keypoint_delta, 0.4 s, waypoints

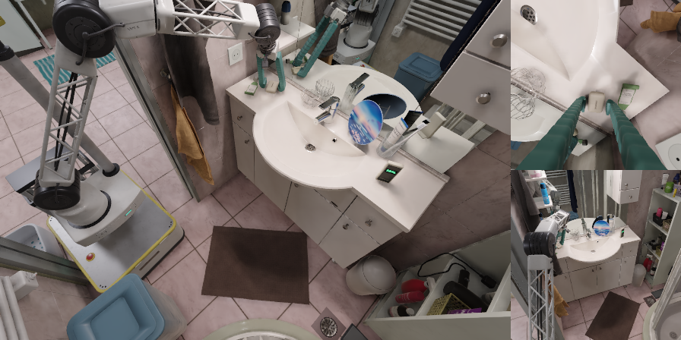R 84 758 1018, 13 89 44, -96 0 29, 68. Camera 1638, 0 84 55, 100 0 0

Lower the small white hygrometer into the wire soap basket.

R496460472501501500501501500
